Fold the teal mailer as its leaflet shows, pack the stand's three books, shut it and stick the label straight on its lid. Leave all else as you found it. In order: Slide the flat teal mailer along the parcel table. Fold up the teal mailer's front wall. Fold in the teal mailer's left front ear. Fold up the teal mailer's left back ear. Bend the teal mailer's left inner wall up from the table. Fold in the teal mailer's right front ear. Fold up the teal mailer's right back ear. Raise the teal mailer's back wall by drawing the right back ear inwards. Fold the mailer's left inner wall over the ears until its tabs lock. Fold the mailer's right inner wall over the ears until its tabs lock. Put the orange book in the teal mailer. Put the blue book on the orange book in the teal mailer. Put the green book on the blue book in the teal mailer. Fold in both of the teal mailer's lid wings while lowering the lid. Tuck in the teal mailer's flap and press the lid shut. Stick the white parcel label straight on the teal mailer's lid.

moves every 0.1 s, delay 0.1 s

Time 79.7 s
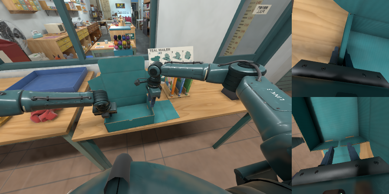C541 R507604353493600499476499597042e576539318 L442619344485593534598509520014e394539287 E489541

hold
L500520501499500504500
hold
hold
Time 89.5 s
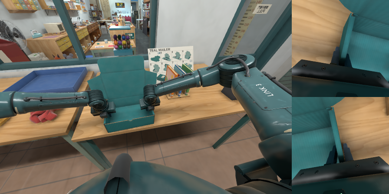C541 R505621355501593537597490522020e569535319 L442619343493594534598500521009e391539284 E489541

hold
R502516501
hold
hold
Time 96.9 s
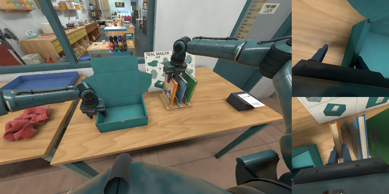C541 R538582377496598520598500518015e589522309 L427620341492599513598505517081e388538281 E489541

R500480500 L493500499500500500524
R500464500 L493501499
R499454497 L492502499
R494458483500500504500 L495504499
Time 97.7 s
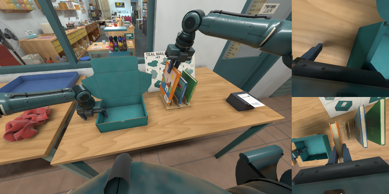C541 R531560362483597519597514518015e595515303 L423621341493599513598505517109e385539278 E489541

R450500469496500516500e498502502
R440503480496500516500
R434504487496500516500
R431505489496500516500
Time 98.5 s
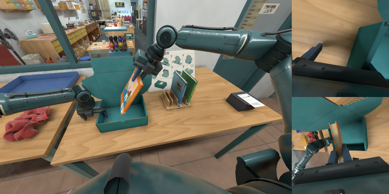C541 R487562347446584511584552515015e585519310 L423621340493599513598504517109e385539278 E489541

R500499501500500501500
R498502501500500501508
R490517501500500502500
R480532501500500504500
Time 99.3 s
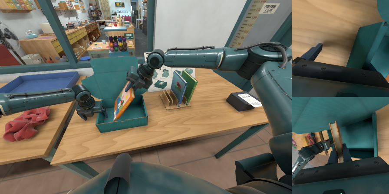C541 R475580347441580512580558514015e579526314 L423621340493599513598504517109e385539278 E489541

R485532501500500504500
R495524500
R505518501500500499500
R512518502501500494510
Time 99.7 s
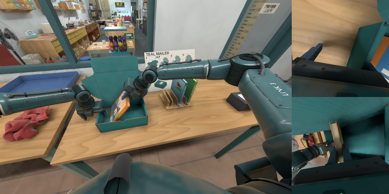C541 R470592348437577513578562514015e574533317 L423621340493599513598504517109e385539278 E489541

R516523503502500490504
R515523504502500489505
R515521504502500489500
R515525503502500487500e491495502
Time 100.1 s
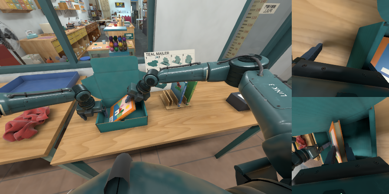C541 R476600349446583514584553515030e575534317 L423621341493599513598504517109e385539278 E489541

R514528502502500485500e486494503
R512531502502500484511
R506535500502500482500
R497522501503500486515
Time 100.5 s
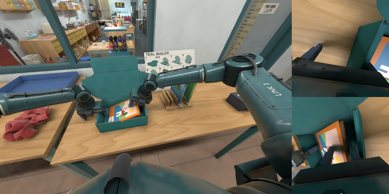C541 R481610350459590516591539516047e572534318 L423621340493599513598504517109e385539278 E489541

R497520499502500488500
R497515500502500490519
R501513500503500488500
R506509501503500485500
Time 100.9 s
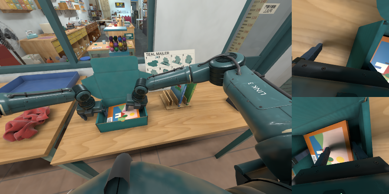C541 R479616349475595519596522517073e561534320 L424621340494599513598504517110e385539278 E489541

R506490501502500490500e488486499
R503467501501500497497e502476497 L499503500
R505451501e512471495
R510445502499500500497
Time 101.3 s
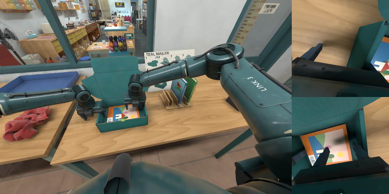C541 R482608349487597522598510517072e556528320 L423621340494599513598504517110e385539278 E489541

R523449504499500499500 L499500500
R538456507500500497497 L499497499
R548461509500500496500e538481487 L498497499
R553463510500500496497e539483484 L496499499
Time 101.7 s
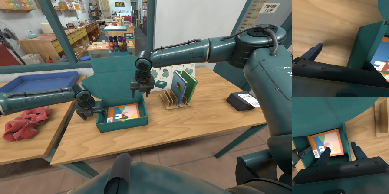C541 R494587351489597521598507517066e567517315 L423620340493599513598505517110e385539278 E489541

R555466511499500496500e539487482 L496503499
R555467513499500496497e536491482 L499505500e501499501
R554471520500500496500e529495485 L500504500
R551477528500500497497e523500488
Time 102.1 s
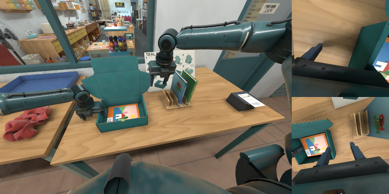C541 R518571357494598521598502518060e584511308 L422621340493599513598505517110e384539278 E489541

R550483534e517504492
R550486538500500499497e512505495
R553489534e512506495
R551491526500499499497e512505494
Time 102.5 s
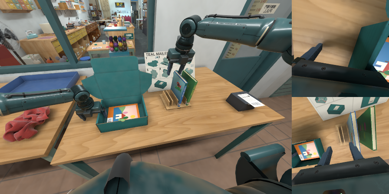C541 R541564371496598520598500518054e592512303 L422621340493599513598504517110e384539277 E489541

R532495515
R511499505501500500497
R500500501
hold
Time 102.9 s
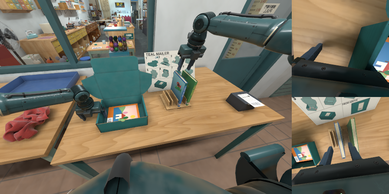C541 R553562376496598521598500519048e596514302 L422621340493599513598504517110e384539277 E489541

hold
hold
R499501501
R499501501499500500497
hold
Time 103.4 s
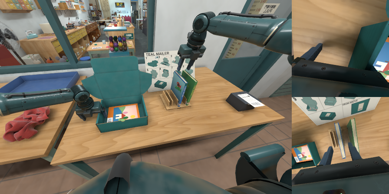C541 R553562376496598521598500518048e596514302 L422621340493599513598504517110e384539278 E489541

R499500500500500500500
hold
hold
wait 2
R501521504
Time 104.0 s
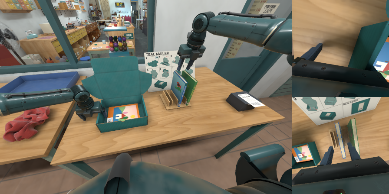C541 R552562376496598521598500518045e596514302 L422621340493599513598504517109e384539277 E489541

R501540507500500500495
R500545508
R499537508500500500481e497511505
R499525506
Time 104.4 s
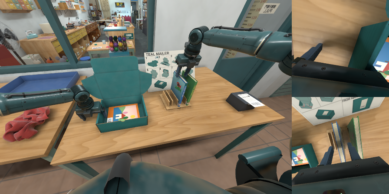C541 R553575378496598520598500518045e596519304 L422621340493599513598504517109e384539277 E489541

R499514504500500500460
R500507502500500500460
R500502500500500500466
hold
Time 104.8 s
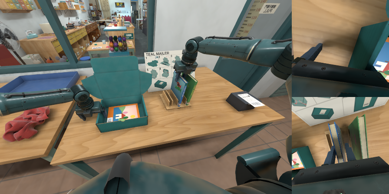C541 R553583380496598520598500519025e595521305 L422621340493599513598504517109e384539277 E489541

hold
hold
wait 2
R500499501
R500490501
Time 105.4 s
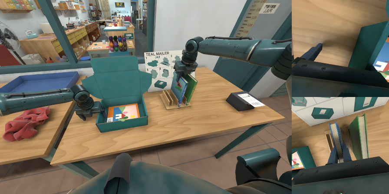C541 R553583380496598520598500518015e595521305 L422621340493599513598504517109e384539277 E489541

R500479500
R500465500
R498457498
R489459488500500502500e501483493
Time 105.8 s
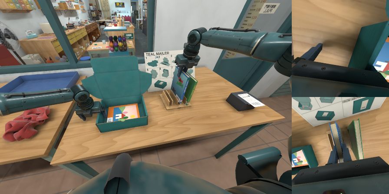C541 R553572380496598520598500518015e594519305 L422621340493599513598504517109e384539277 E489541

R478469476499500505500e506485490
R469481465498500508500e511492489
R462491458498500510500e512497490
R457496457498500511500e509499492
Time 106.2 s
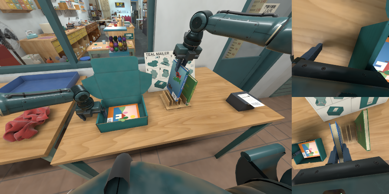C541 R542560368487597519598509518015e596513301 L422621340493599513598504517109e384539277 E489541

R454497460497501511500e504499496
R448499469497500512500e495499504
R442501479497500514500e487500510
R438504485496500515500e482503514
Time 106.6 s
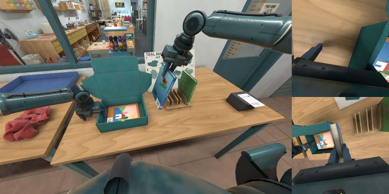C541 R520559353471594516595527517015e598513300 L422621340493599513598505517109e384539278 E489541

R436504489496500515500e477505517
R435504491497500515500e474505518
R440503492497500515500e475506516
R463502495498499510500
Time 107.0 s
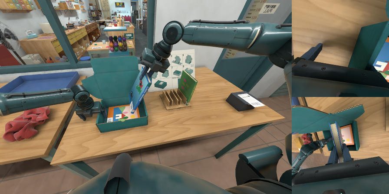C541 R492561348451586512587548515015e588514307 L422621340493599513598504517110e384539277 E489541

R487500499
hold
hold
R484522501500501503508
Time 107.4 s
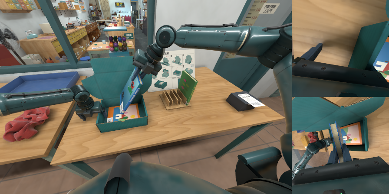C541 R486561347446583511584553515015e584515309 L422621340493599513598504517110e384539277 E489541

R469544502500501506500
R464553502499500506500e476522515
R467548502499500506500
R479538500499500505500
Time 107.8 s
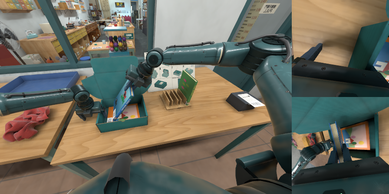C541 R474579348440579511580558514015e578522314 L422621340493599513598504517109e384539277 E489541

R492528500
R504519501500500499500 L500503500
R511517502501500495510
R516522503502500490504
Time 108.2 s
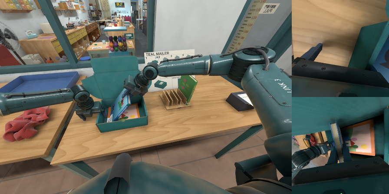C541 R471589349438577511578561514017e574529317 L422621340493599513598504517109e384539278 E489541

R515522504502500489504
R515522504502500489500e493494501
R515526503502500487500
R514530503502500485500
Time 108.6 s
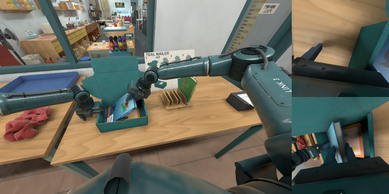C541 R477597350447584513585551516033e573528317 L422621340493599513598505517110e384539278 E489541

R512534502502500483512
R507538500502501481500
R497522501503501486515
R497519499502500488500
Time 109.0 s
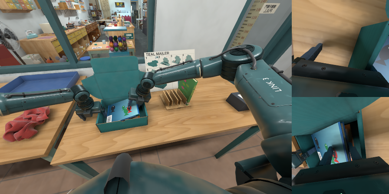C541 R481609350463592516593534517053e568528318 L422621340493599513598504517110e384539277 E489541

R496514499502500490519
R499510500502500488500e474495501
R504504501503500485500e473489499
R504487501502500490500
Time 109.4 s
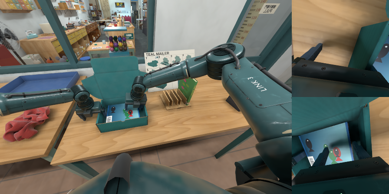C541 R480614350480596519597517518076e557528320 L422621340493599513598504517110e384539278 E489541

R502468500501500497497
R506454501500500499500
R511447502499500499497e516472492
R523451504500500498500e524473490
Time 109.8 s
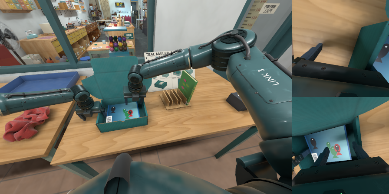C541 R483599350487597520598510518071e556519318 L422621340493599513598504517109e384539278 E489541

R537459506500500497497e533479489
R548466509500500497500e539484487
R554469511500500496497e541487485
R556471511500500496500e540491483
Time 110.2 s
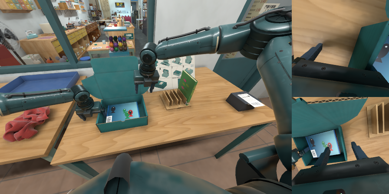C541 R500581353490597520598506518065e569509312 L422621340493599513598504517109e384539278 E489541

R556472513500500496497e538493482
R556476517500500496500e534498484
R556480522500500497497e530503486
R555487527e525506488
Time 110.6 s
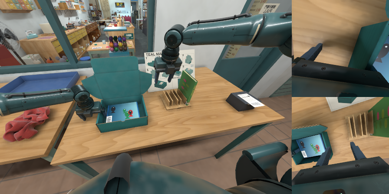C541 R525569359495598520598501518059e586507305 L422621340493599513598504517109e384539278 E489541

R555490531500500499497e520508491
R555492532e516509493
R555493530500500500497e513509495
R557492526e512507495
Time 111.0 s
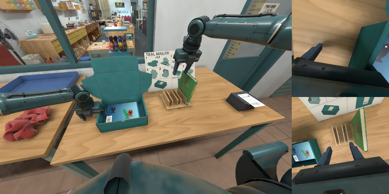C541 R550564372496598520598500518053e596510300 L422621340493599513598504517109e384539277 E489541

R554493521501500499497e510506495
R534496512
R511499504500500499497
hold
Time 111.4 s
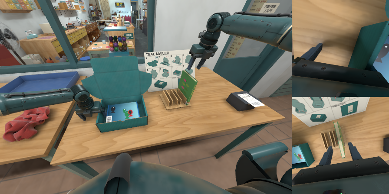C541 R568562378496598520598500518047e600513298 L422621340493599513598505517109e384539277 E489541

hold
R498521506
R497540510500500500493
R497544511
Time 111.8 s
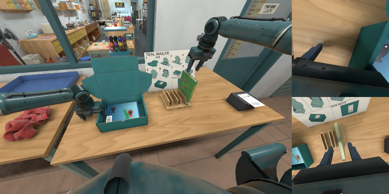C541 R568568380497598520598500518042e600514299 L422621340493599513598504517109e384539278 E489541

R497536509501500500486e496510507
R498525506
R499515503500500500469
R500507501
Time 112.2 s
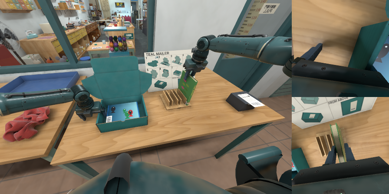C541 R567582383497598521598500518021e598519302 L422621340493599513598504517109e384539278 E489541

hold
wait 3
R500500500
R500492500
R500480500
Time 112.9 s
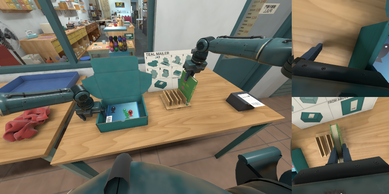C541 R567583383496598521598500518015e598520303 L422621340493599513598504517109e384539278 E489541

R500464501
R497455499
R487459490500500502500e499483494
R475470481499500504500e503486491
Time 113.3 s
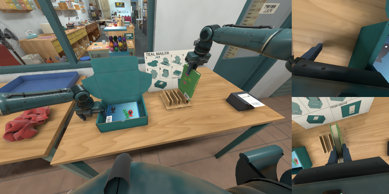C541 R567569383496598520598500518015e597516302 L422621340493599513598505517109e384539277 E489541

R464483472499500506500e506490491
R456492466498500507500e507493491
R453495462498500507500e506495493
R451496462498500508500e503495495
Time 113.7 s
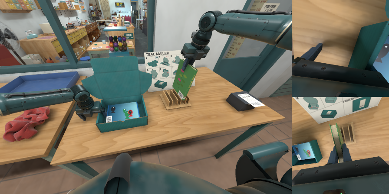C541 R552561371489597519598508518015e599511298 L422621340493599513598505517109e384539277 E489541

R450497464498500509500e499496498
R448498468498500510500e495496502
R445500475497500511500e489497507
R441502482497500513500e483498512
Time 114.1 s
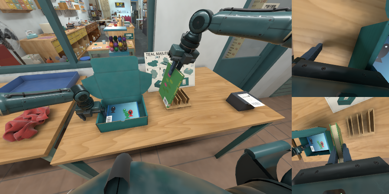C541 R529559356476596517596521518015e599509297 L422621340493599513598504517110e384539277 E489541

R438504488497500514500e480502516
R437504490497500515500e476504518
R436504491497500516500e475505517
R441503492497500515500e475506516
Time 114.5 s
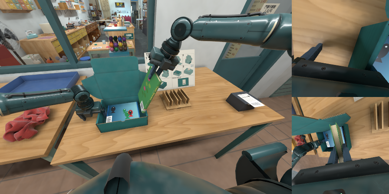C541 R503561350458590514590540516015e591509303 L422621340493599513598505517109e384539277 E489541

R463501495498500509500
R487500499
hold
hold
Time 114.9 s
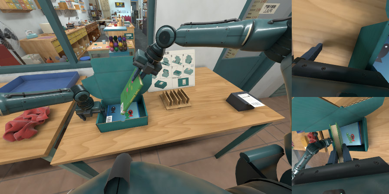C541 R486562348446583512584552515015e584511308 L422621340493599513598504517109e384539277 E489541

hold
R500500501500500501500
R492509501500500502508
R477527502499500504500
R466540503499500506500
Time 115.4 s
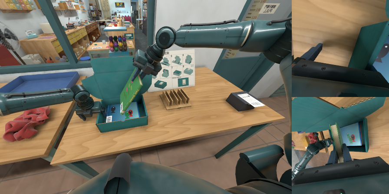C541 R485563348445583512583553515015e583511309 L422621340493599513598505517109e384539278 E489541

R463542502499500506500e473520516
R471537501499500505500e477517512
R485529501499500504500
R499522501500500501500
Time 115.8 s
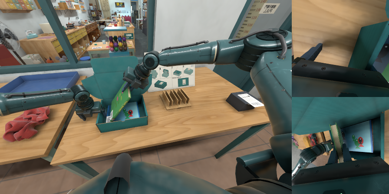C541 R471581349439578511579560514015e573520315 L422621340493599513598504517110e384539277 E489541

R509517502501500497500
R514520502501500492510
R516525503502500489503
R515524504503500488503
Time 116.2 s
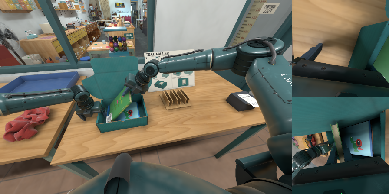C541 R473588350440579511580559514023e573523316 L422621340493599513598505517109e384539278 E489541

R516525503502500487500e489493501
R516530503502500485500e483492502
R513530503503500483497
R510534502502500482510
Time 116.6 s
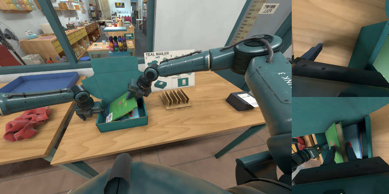C541 R478596351449585514586549516035e571522316 L422621340493599513598505517109e384539278 E489541

R504533499502500482500
R497521499503500486514
R496517499502500488500
R497511500502501489519 L501501500
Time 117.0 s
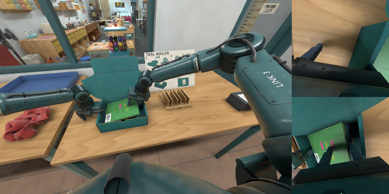C541 R481608351467593516594530517057e561522318 L422621340493599513598504517110e384539278 E489541

R502509500503500486500 L501497500
R504496501503500487500e483496499 L502485500
R503477500501500493500e498492498 L502466501
R502460500500501498497e508483495 L500453500500500500497
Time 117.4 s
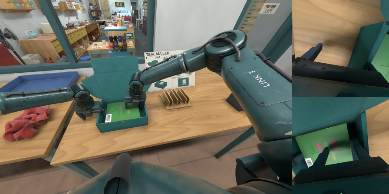C541 R481610351485597519598512518076e552520318 L423619340493599513598505517110e384537277 E489541

R501451500500501500500e511477493 L497447499
R503452499498503503497e516478492 L490453502505506498500
R508458499496508507500 L481467509515517493500
R512466500494514512497 L474479512522525489500
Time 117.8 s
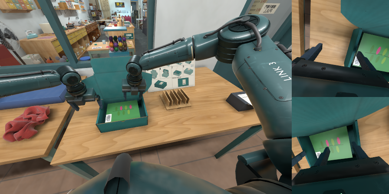C541 R482591351485597519598513515070e556512315 L421597340494599516599503514110e381528272 E489541

R515473502492519516500 L472481513524528488500
R519478502490522519497 L476480513524528488497
R520479502489523520500e543503489 L482481513523527488500
R519479503489524520497 L488483515523526489497
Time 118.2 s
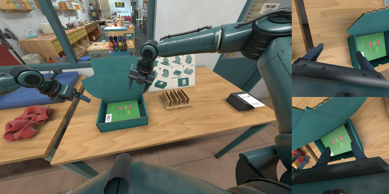C541 R488578351467593515593535486064e573510312 L410588346525586545595487472104e368534253 E489541

R519479503489524520500e522502492 L495485517525527489500e498529494
R520479503489524521497e540508482 L500486518525528488497e504536506
R521478504489525522500e542513480 L501487518523527488500e510532518
R522478505489524521497 L503488524520523490497
